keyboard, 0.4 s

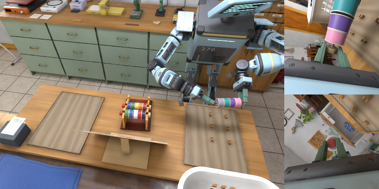R 365 751 647, 87 29 -41, 0 82 57, 25. L 536 749 651, -13 40 -91, -4 91 40, 31. Base. Camera 955, 0 73 68, 100 0 0

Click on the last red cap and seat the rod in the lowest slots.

R> x25 L> d1 x2
